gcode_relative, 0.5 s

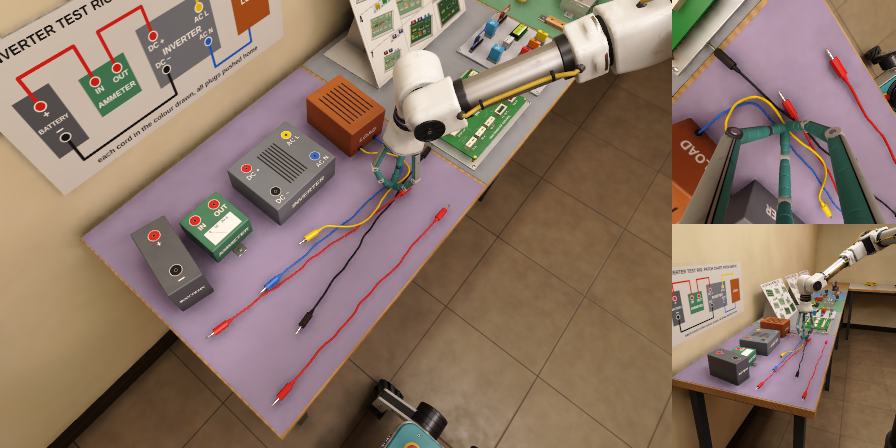R 493 -402 30, -1 0 -100, -34 94 0, 0, tips 0 -3 200, 7 4 201, -4 4 200. Base. Camera 267 91 819, 28 -37 -88, -76 -65 3

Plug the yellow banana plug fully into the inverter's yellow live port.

G91 G1 X3.5 Y7.6 Z13.6 A0.0 B0.0 C0.0 S26.0
M100 (thumb) 0.0 -21.5 3.1
M100 (index) 19.3 11.2 3.8
M100 (middle) -19.3 11.8 4.5
